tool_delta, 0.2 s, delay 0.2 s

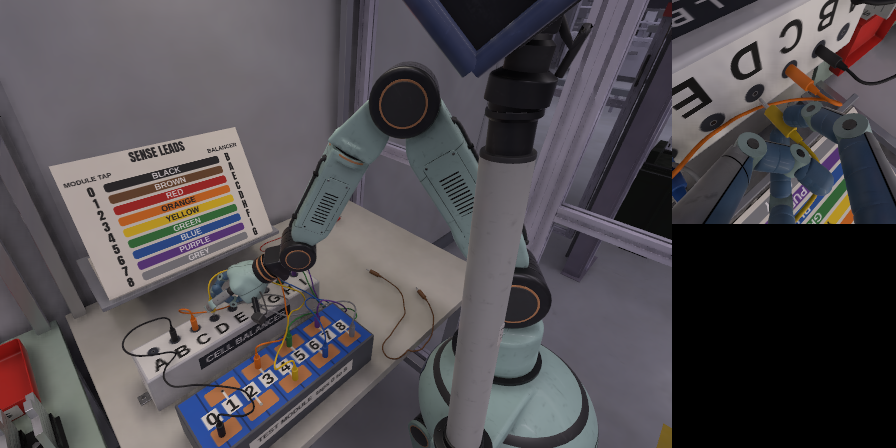R -258 596 586, -77 63 -1, -63 -78 -1, 18, tips 0 28 100, 11 2 143, -12 2 143. Base. Camera 742, 2 54 84, 100 -3 0

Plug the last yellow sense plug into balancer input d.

R500490508500500500485t500500500i485498492m515498492 B500500500
